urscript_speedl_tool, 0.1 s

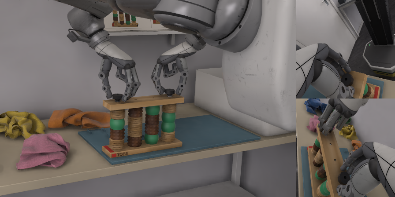R 75 305 1283, 1 100 1, -97 1 26, 33, tips 15 27 134, 26 76 136, 6 76 135, -11 47 61. L -76 305 1206, -1 100 0, -96 -1 29, 32, tips 15 -27 134, 26 -75 135, 6 -75 135, -11 -46 60. Base. Camera 1288, 1 25 97, 100 -3 0

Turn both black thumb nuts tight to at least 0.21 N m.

speedl(in_tool([-0.005, -0.001, -0.004, 0.03, 0.02, -2.01]), a=5) # right
rq_move(172) # right
set_thumb([0.000, 0.000, 0.000]) # right
set_index([0.000, 0.000, 0.000]) # right
set_middle([0.000, 0.000, 0.000]) # right
set_ring([0.000, 0.007, 0.015]) # right
speedl(in_tool([0.008, 0.000, 0.002, -0.03, 0.01, -2.08]), a=5) # left
rq_move(175) # left
set_thumb([0.000, 0.000, 0.000]) # left
set_index([0.000, 0.000, 0.000]) # left
set_middle([0.000, 0.000, 0.000]) # left
set_ring([0.000, -0.010, 0.012]) # left
set_base([0.000, 0.000, 0.00])
